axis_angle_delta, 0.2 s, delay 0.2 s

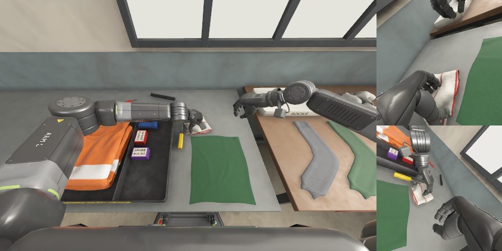R 481 -238 127, 9 11 -99, 57 81 14, 10, tips 15 34 124, 21 59 125, 4 59 126, -13 60 122, -28 62 109. L 494 -37 18, 1 -1 -100, -81 59 -1, 56, tips 15 -11 125, 21 -83 126, 4 -82 126, -13 -79 123, -28 -84 111. Base. Head 0 50. Camera 94 -2 561, 60 0 -80, 0 -100 0

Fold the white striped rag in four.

right position: 0.0 0.0 0.0; thumb: 0.0 0.0 0.0; index: 0.0 0.0 0.1; middle: 0.0 0.0 0.0; ring: 0.0 0.0 0.0; little: 0.0 0.0 0.0
left position: 0.1 0.0 0.0; gripper: 7.7; thumb: 0.0 1.1 -0.1; index: 0.0 -0.7 -0.1; middle: 0.0 -1.1 -0.1; ring: 0.0 -1.1 -0.1; little: 0.1 -0.7 -0.3
base: 0.0 0.0 0.0
